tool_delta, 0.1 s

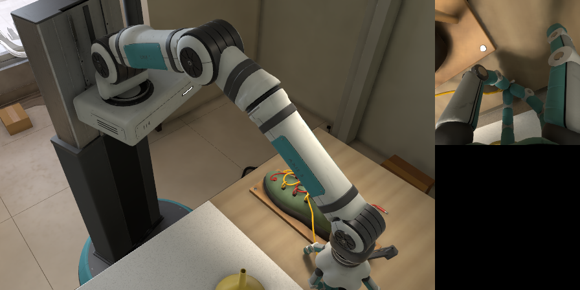R 261 803 396, 7 100 7, -70 10 -71, 6, tips 0 -9 133, 92 -30 144, 7 10 134, -6 10 133, -91 -30 144. Base. Camera 825, 0 69 73, 100 0 0

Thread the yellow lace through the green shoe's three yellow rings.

R485499508503500502494t500503497i503500499m499496496r500497499l495498498 B500500500
